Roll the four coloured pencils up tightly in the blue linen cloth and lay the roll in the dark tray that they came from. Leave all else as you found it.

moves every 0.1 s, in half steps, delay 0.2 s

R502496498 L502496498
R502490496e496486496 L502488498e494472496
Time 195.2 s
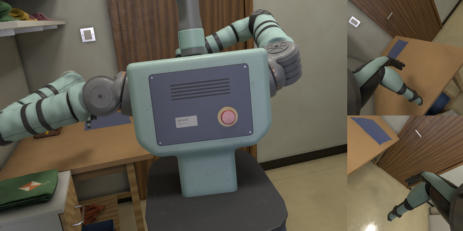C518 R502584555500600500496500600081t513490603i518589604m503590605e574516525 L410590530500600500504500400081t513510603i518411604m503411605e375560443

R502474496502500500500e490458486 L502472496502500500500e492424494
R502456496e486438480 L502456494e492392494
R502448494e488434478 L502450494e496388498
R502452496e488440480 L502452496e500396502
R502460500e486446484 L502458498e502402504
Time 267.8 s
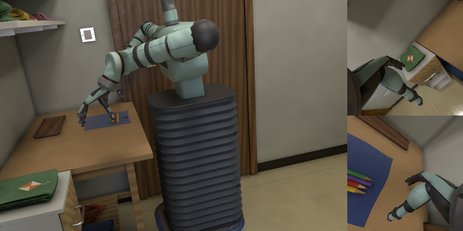C518 R394614698511599492401512510081t513489603i517589604m503590605e459524737 L427576491500600500597500523081t513510603i518411604m503411605e519518474

R463502361500448512500
R469492359500448514500
R477484368500450514500
R484480384502456512500
R490480404502464512500
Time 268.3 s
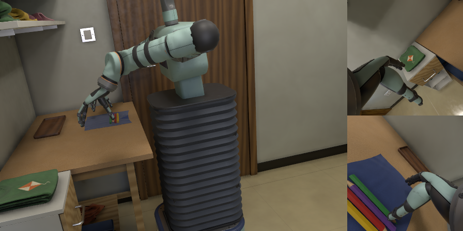C518 R384615661504600496407502462081t513489603i517589604m503590605e446550729 L427576491500600500597500523081t513510603i518411604m503411605e519517474

R495482430502472510500
R499486460500482506500
R500492484
hold
hold
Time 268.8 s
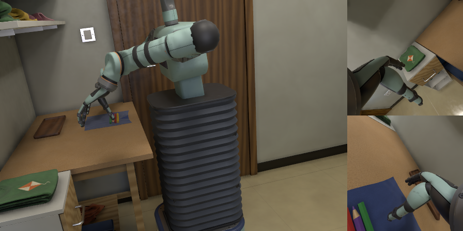C518 R382612644497600498418497442081t513489603i517589604m503590605e438557722 L427577491500600500597500523081t513510603i518411604m503411605e520517474

hold
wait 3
B500500497
B500500487
B500500472
B500500457
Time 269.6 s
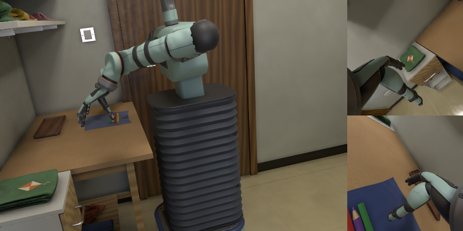C518 R382612645497600498418497443081t513489603i517589604m503590605e440557724 L426577491500600500597500523081t513510603i518411604m503411605e517517474

B500500446
B500500437
B500500433
B500500434
B500500439
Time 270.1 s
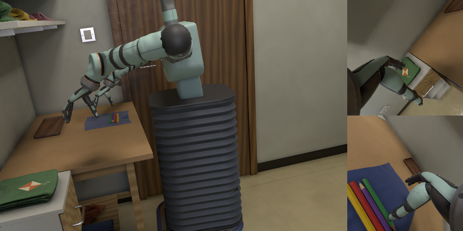C518 R391612668497600498408497460081t513489603i517589604m503590605e466557734 L405577508500600500600500503081t513510603i518411604m503411605e489517474

B500500448
B500500461
B500500477
hold
hold
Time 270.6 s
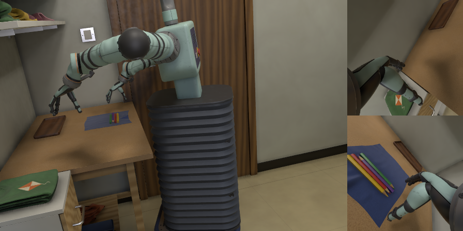C518 R405612689497600499402497479081t513489603i517589604m503590605e488557739 L388576529501600500599499484081t513510603i518411604m503411605e466517478

hold
hold
hold
hold
hold
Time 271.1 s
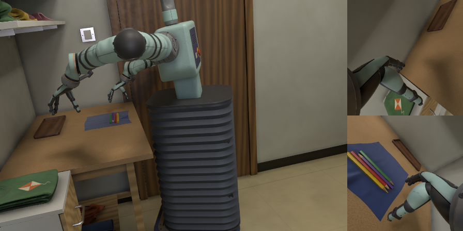C518 R405612689497600499402497479081t513489603i517589604m503590605e488557739 L388577530500600500599500484081t513510603i518411604m503411605e466517478

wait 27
R504500500t500504501i500499500m500499500 L515514538500496500500t500499500i500501500m500501500e478518502
R504504502t500513502i500494501m500493500 L526530577500492500500t500494501i500506501m500507500e454572503
R504506504t500517502i500489501m500488500 L526532593500492502500t500488501i500511501m500512500
R504506502t500515501i500486501m500488500 L526532595500492502500t500485501i500514501m500512500
R504504502t500511500i500488500m500488500 L528532593500492502500t500488500i500512500m500512500
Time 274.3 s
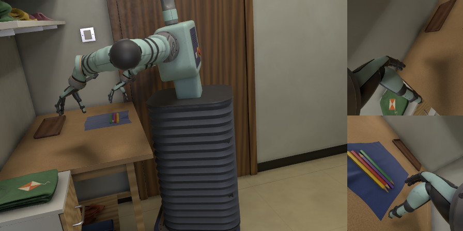C518 R406613689497600499402497479070t513500605i517582605m503583605e488557739 L392582543500600500599500489074t513504604i518418605m503417605e458531479

R506504502t500509500i500489500m500488500 L530532593500492500500t500489500i500511500m500512500
R506504502i500491500m500489500 L530532593500492500500t500498500i500499500m500502500
R506504502i500496500m500495500 L528532593500492502500t500493500i500502500m500502500
R504504502m500499500 L528532591500492502500t500498500i500502500m500503500
R504504500t500507499i500496499m500498499 L528532591500492502500t500496500m500505500
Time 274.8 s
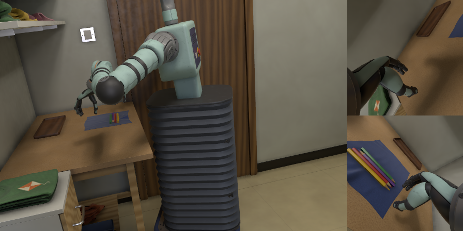C518 R407615690497600499402497479041t513513605i517566606m503566605e489558739 L399592568499600500600501497049t513491605i518429606m503429605e439557495

R506504500t500501500i500498500m500499500 L528534591500492500500t500497500i500504500m500505500
R506504502m500499500 L528534591500492500500i500502500m500501500
R504504502i500501500 L528532589500492502500t500492499i500506499m500502499
R504504500 L530532589500490502500t500499500i500502500m500501500
R506504500 L530534589502490500500t500501500
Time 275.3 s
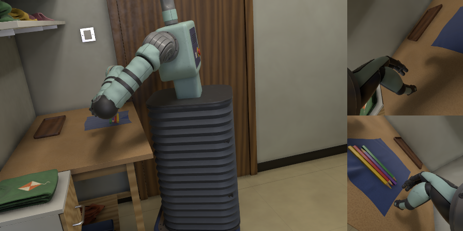C518 R407617691497600499402497479037t513515605i517564605m503565605e490558738 L406602594498600499600502505037t513485605i518435605m504434605e429576522

R506504500 L528534589502492502500i500499500
R504504500 L528532589500492502500t500502500e528546599
R504504500500502500500 L528532589500492502500e548548601
R504504500 L528532589502492502500e548536595
R504504500 L530532589502492502500e540518589
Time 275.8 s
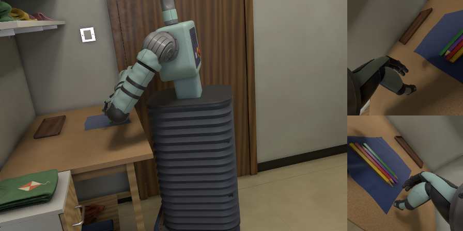C518 R408619691497600499402497480038t513514605i517564605m503565605e491559738 L413612619497600499599503513038t513486605i518436605m504435605e437591552

R504504500 L528534587502492502500e522500584
R504502500 L524532581502492502500e501482574
R504500498 L515518546
L504504512
hold
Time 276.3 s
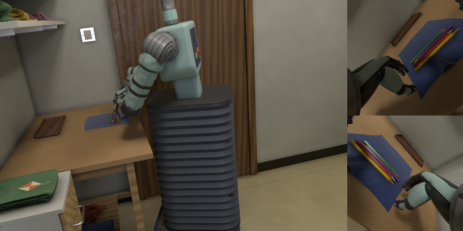C518 R409621692497600499402497480038t513514605i517564605m503565605e492560738 L420621641496600498598504520038t513486604i518436605m504435605e443591573

R500496496
hold
hold
L502496498
hold
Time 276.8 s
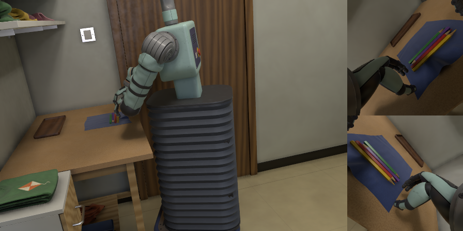C518 R409621692497600499402497480038t513514605i517564605m503565605e492560738 L419621641496600499598504520038t513486604i518436605m504435605e442591572

hold
L502496498
L502496498
hold
R502510494502500500500 L500512496
R504534488 L500538494
R506544486 L498546496500500498500
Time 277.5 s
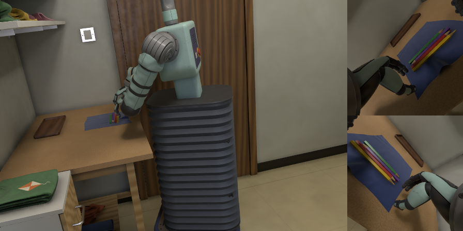C518 R409621692497600499402497480038t513514605i517564605m503565605e492561738 L420621641496600499598504520038t513486604i518436605m504435605e442591572

R504534492 L498536496e482490496
R502518496 L502518498e488492498
L502504498
hold
hold
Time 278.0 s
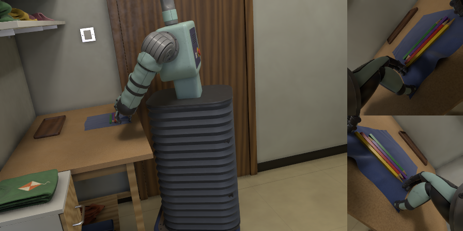C518 R409629690497600500402497480038t512514605i517564605m503565605e492566735 L419629640497600499598503520037t513485604i518436605m504435605e439589571

R500502500t501499500
R502500500t501503500i500498500m500497500 L502500498t500498500i500503500m500503500
Rt500505500i500495500m500495500 Lt500496500i500505500m500505500
Rm500495500 Lt500496500m500505500
R500500498t500505500i500495500m500495500 Lt500496500i500505500m500505500
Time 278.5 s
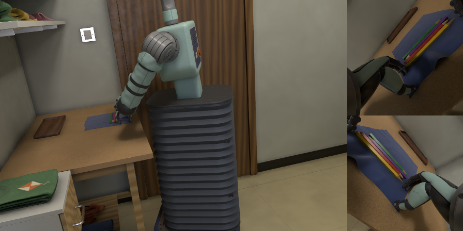C518 R410629690497600500402497480036t513515605i517563605m503564605e492566735 L419629640498600499598503520035t513485604i518437605m504437605e439589571

Rt500505500i500496500m500495500 Lt500496500i500505500m500505500
Rt500506500i500496500m500495500 Lt500496500i500505500m500505500
Rt500506499i500496500m500495500 Lt500495500i500505500m500505500
Rt500507499i500496500m500495500 Lt500495500i500505500m500505500
Rt500507499i500495500m500495500 Lt500494500i500505500m500505500
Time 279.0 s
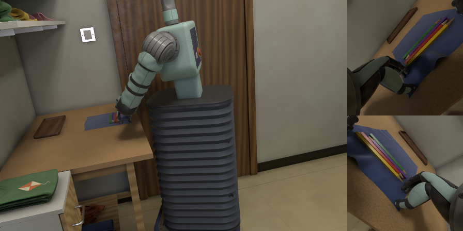C518 R410629690497600500402497480026t513517605i517556605m503556605e492566735 L420629640497600499598503520025t513483605i518445605m504445605e439589571

Ri500495500m500495500 Lt500494500i500505500m500505500
Rt500505500i500495500m500495500 Lt500493500i500505500m500505500
Rt500505500i500495500m500495500 Lt500493500i500505500m500506500
Rt500505500i500495500m500495500 Lt500492500i500506500m500506500
Rt500506500i500495500m500495500 Lt500491499i500506499m500506499
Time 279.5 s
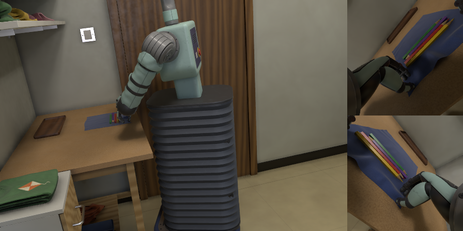C518 R410629690497600500402497480013t512523605i517549605m503548605e492566735 L420629641497600499598503520014t512479605i518452606m504452606e439589571

Rt500506500i500495500m500495500 Lt500490499i500506499m500506500
Rt501507499i500494499m500494499 Lt501490499i500505499m500505500
Rt501509499i500494498m500495499 Lt501492499
Lt501492499
Rt500507499m500498500 Lt501492499
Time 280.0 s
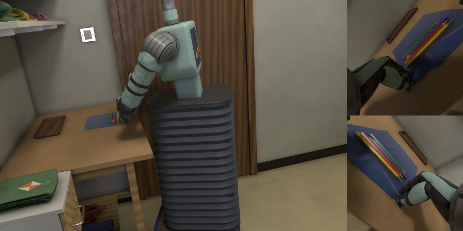C518 R410629690497600500402497480001t512528605i517541605m503540605e492566735 L420629640497600499598503520000t512470605i518460605m504461606e439589571

Rt501509497i500497499m500498499 Lt501492499
Rt502520492i499490495m501494496 Lt501491499
Rt504529485i498483491m501490494 Lt501489497i499504499m500503499
Rt504531484i497481490m501490494 Lt502478491i498511495m501506496
Rt504530484 Lt504467484i497520489m501510493
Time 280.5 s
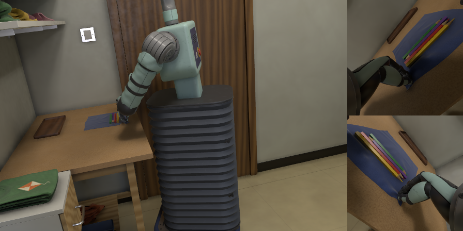C518 R410629690497600500402497480000t512532604i518540604m504538605e492566735 L420629641497600499598503520000t512468606i518460605m503461606e439589571

Lt505465482i496520488m501510493
Rt504531484i497482490m501489494
Li496518489
hold
hold
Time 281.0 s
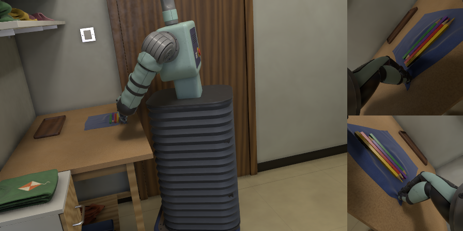C518 R409629690497600500402497480000t512533604i518537604m503538605e492566735 L419630640497600499598503520000t511460604i518462604m503463605e439589571

R500492498 L500490498
R498484498 L498482498
R496472498 L494472496
R494466496 L494468496
R496476496 L496478496
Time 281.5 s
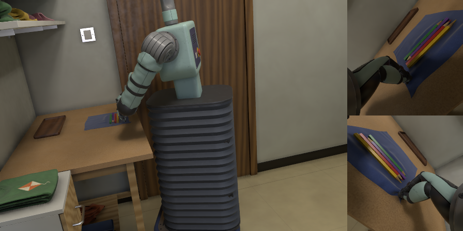C518 R409627690497600500402497480000t510538603i517534603m503538605e492565736 L418626640497600499598503520000t511459604i518462604m503463605e439590571

L500490498t501504501i500496502m500495501
Rt506525486
Rt503504499i500502501m500501499
Lt502496498i498505498m501499500
Rt503503499
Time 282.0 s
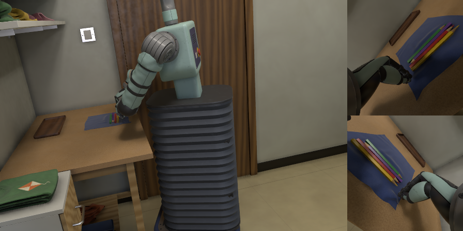C518 R408624690497600500402497480000t510538603i517536603m503539606e491564736 L418624640497600499598503520000t512462604i519457606m503460605e440590571

Rt504508497i499495498m501497498 Lt501499499i499503499m500499500
Rt503508497i500495498m501497498 Lt500500499i500503499
Rt502504498i500498499m500499498 Lm499498501
Rt501497500i501503501m500501500 Lt500499499
Rm499501500 Lt500498499i500503499
hold
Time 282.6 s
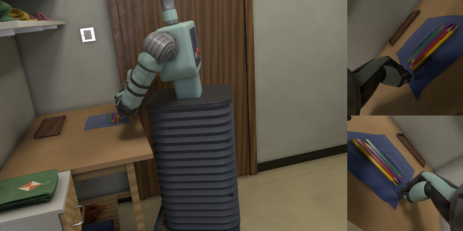C518 R408624690497600500402497480000t511539602i518538604m503541605e491564736 L418624640497600499598503520000t512462603i518457606m503460605e440590571

R500494498t500497500i502504501m499502500 L502496498t500501500i500501500m499497501
R498492500t500490501i502511503m499508501 L504494498t500510501i501492501m499490501
R498498502t500481501i503521503m500517501 L506498500t500521501i501482501m498479502
R500512500t501480501i502522502m500518500 L504512498t500524501i500480500m500479501
R502522498t501486501i500514500m501513500 L502522498t500517500i499484499m501485500e486492498
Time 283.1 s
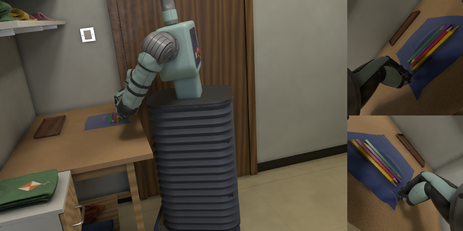C518 R407624690497600500402497480006t510529603i520546607m502550606e491563736 L418624640497600499598503520008t512471604i519450608m502450606e440590571

R502522498i499511499 L500522498i499491498e486490498
R502516500t501498501i498505499m501502500 L500516498t501502500i499497499e492494498
R502510498i498503499 L502510498e494496500
R502506498 L502506498
Rt501501500i499500499 Li500501499m501500499
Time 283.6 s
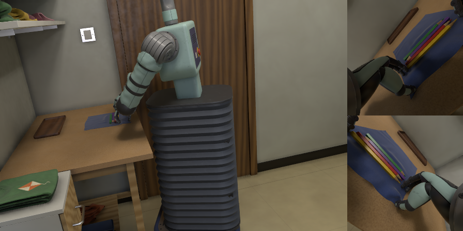C518 R408629690497600500402497480035t511515604i519563606m503562606e491567735 L418629640497600499598503520039t512487604i518435606m503435606e438589571

Rt502501500i499499499m501500499
hold
Rt503501501
Rt502501500 Lt501496500i500504500m500504500
Rt502507500i500496500m500498500
Rt502515497i500490498m500495499 Lt501499500i500501500m500501500
